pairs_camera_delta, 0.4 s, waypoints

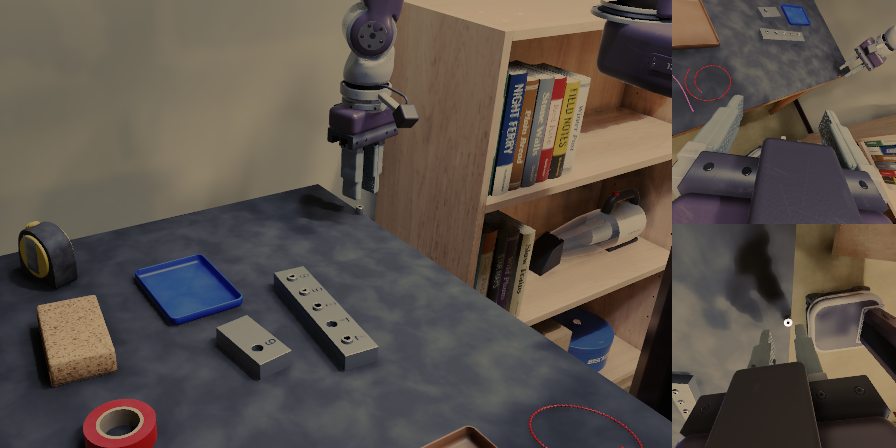R 36 -55 1063, -3 89 45, 70 -31 65, 27. L 366 -25 692, -83 35 44, 6 -72 69, 94. Camera 1302, 5 -89 -46

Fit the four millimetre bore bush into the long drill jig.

R: position x=+1 y=+10 z=+11 rotation rx=+0.4 ry=+0.0 rz=-0.1 | L: position x=+0 y=+0 z=+0
